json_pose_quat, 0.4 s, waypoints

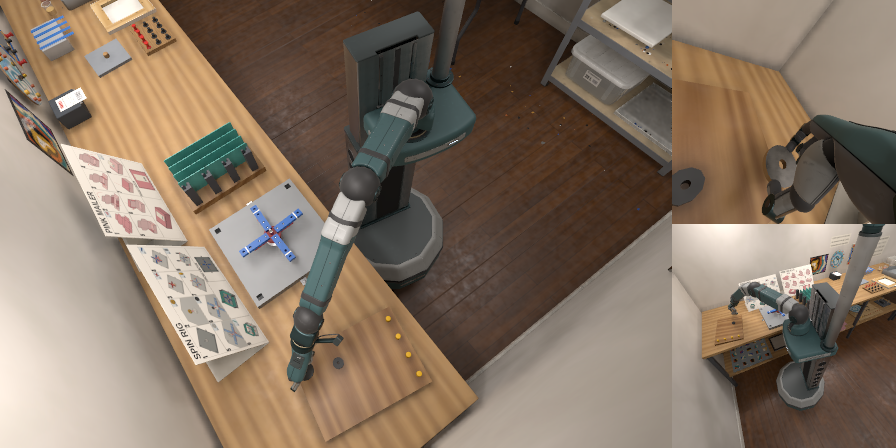R 558 -582 872, 0 0 -100, 64 -77 0, 30, tips 16 16 111, 15 77 112, 6 45 63. Base. Camera 728 -453 2100, -41 10 -90, 40 91 -8
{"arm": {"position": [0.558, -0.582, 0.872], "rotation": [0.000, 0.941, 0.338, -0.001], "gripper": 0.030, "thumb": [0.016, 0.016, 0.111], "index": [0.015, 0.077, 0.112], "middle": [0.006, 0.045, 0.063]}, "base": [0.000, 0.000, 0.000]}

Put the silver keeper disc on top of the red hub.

{"arm": {"position": [0.498, -0.574, 0.934], "rotation": [-0.001, 0.951, 0.309, -0.001], "gripper": 0.015, "thumb": [0.016, 0.023, 0.110], "index": [0.016, 0.070, 0.110], "middle": [0.006, 0.045, 0.062]}, "base": [0.000, 0.000, -0.001]}
